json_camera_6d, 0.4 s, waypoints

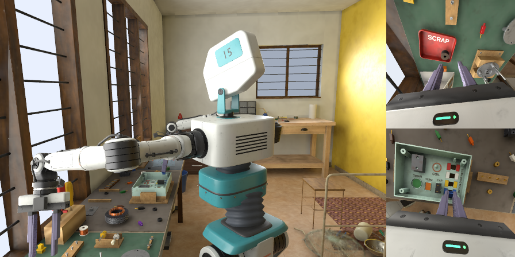R -170 240 1497, -19 97 16, 3 -16 99, 13. L -438 361 748, 7 98 -17, 99 -4 16, 47. Base. Camera 576, -2 -99 -15
{"right": {"position": [-0.170, 0.240, 1.497], "rotation": [-0.981, -0.194, 0.003, 0.035, -0.159, 0.987], "gripper": 0.013}, "left": {"position": [-0.438, 0.361, 0.748], "rotation": [-0.155, 0.177, 0.972, 0.986, -0.037, 0.164], "gripper": 0.047}, "base": [0.000, 0.000, 0.000]}

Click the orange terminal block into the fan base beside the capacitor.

{"right": {"position": [-0.170, 0.240, 1.497], "rotation": [-0.981, -0.194, 0.003, 0.035, -0.159, 0.987], "gripper": 0.000}, "left": {"position": [-0.460, 0.397, 0.675], "rotation": [0.013, 0.220, 0.975, 1.000, -0.012, -0.011], "gripper": 0.047}, "base": [0.000, 0.000, 0.000]}
